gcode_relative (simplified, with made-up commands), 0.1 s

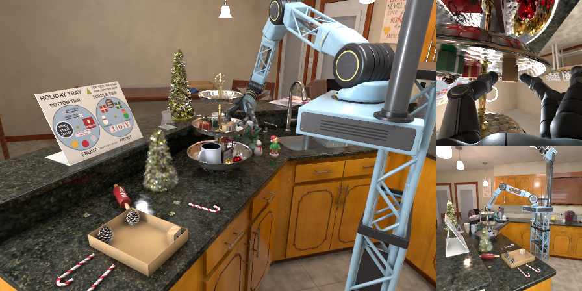R 658 -237 259, 3 81 -58, -100 5 2, 45, tips 0 -35 176, 30 121 160, 0 33 178, -30 123 159. Base. Camera -94 1044 681, 52 -78 -35, -83 -56 1

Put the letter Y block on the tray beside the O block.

G91 G1 X0.0 Y0.0 Z0.0 A0.0 B0.0 C0.0 S45.6
